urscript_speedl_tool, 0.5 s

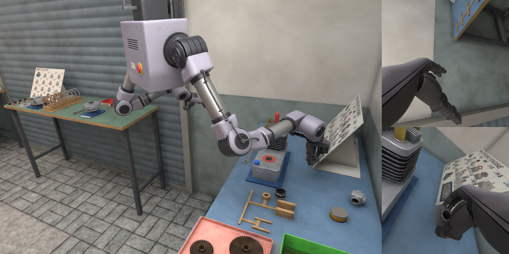R 500 607 929, 2 100 0, 69 -2 73, 50, tips 15 14 124, 23 79 125, 5 80 125, -12 42 56, -28 40 51. L 2 537 1465, -11 74 67, -96 8 -25, 96, tips 15 12 123, 26 -105 124, 5 -106 125, -16 -106 122, -40 -102 103. Base. Camera 707, -2 42 91, 100 6 0

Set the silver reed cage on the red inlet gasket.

speedl(in_tool([0.115, -0.058, -0.105, 0.00, 0.02, -0.70]), a=5) # right
rq_move(162) # right
set_thumb([0.000, 0.000, 0.000]) # right
set_index([0.000, 0.000, 0.000]) # right
set_middle([0.000, 0.000, 0.000]) # right
set_ring([0.000, 0.000, 0.000]) # right
set_little([0.000, 0.000, 0.000]) # right
speedl(in_tool([0.000, 0.000, 0.000, 0.00, 0.00, 0.00]), a=5) # left
rq_move(0) # left
set_thumb([0.000, 0.000, 0.000]) # left
set_index([0.000, 0.000, 0.000]) # left
set_middle([0.000, 0.000, 0.000]) # left
set_ring([0.000, 0.000, 0.000]) # left
set_little([0.000, 0.000, 0.000]) # left
set_base([0.000, 0.000, 0.000])
